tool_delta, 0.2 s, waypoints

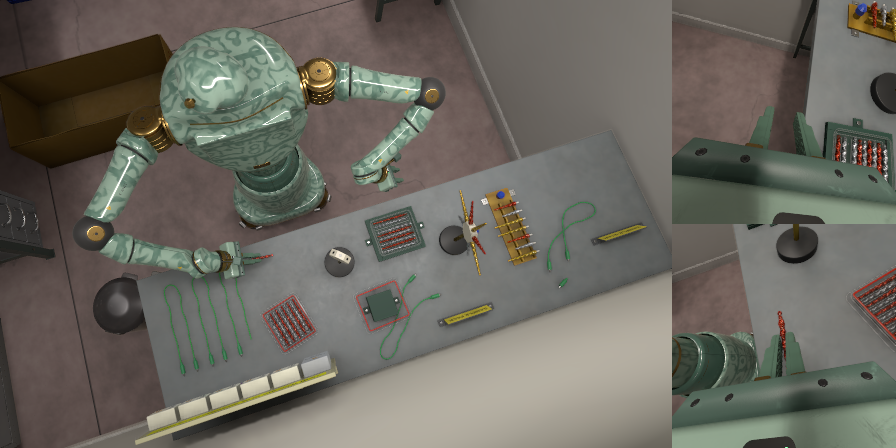R -257 1374 151, 67 73 15, 22 -1 -97, 7. L 225 1372 441, 61 77 18, 30 -1 -95, 29. Base. Camera 1463, 1 98 19, 100 -1 0

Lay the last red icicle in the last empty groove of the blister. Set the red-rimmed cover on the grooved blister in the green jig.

R500500500500500500498 L500500500 B499549501
